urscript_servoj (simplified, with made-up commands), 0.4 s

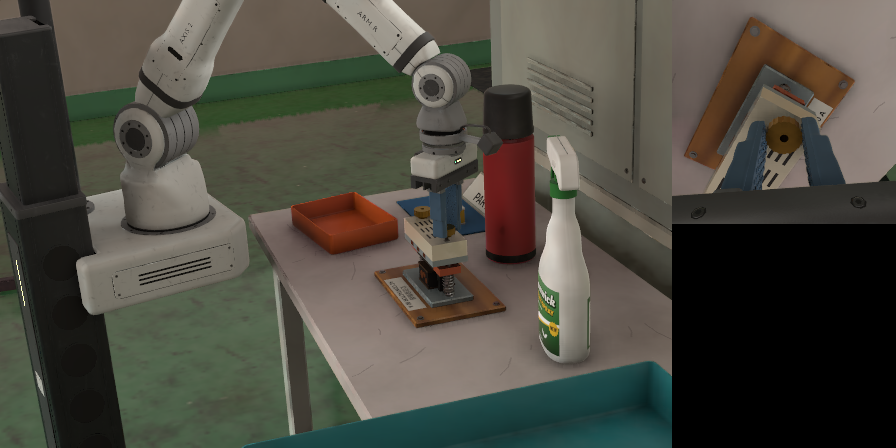R joints 55 29 103 0 48 -168, 361 -430 935, -1 0 -100, -92 -40 1, 26. Torso joints 481. Camera -471 -1783 1553, 40 84 -36, 89 -46 -8
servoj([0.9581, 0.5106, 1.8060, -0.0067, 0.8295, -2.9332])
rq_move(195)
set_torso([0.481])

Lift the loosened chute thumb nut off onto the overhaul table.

servoj([0.9843, 0.4972, 1.7634, -0.0044, 0.8874, -2.6760])
rq_move(213)
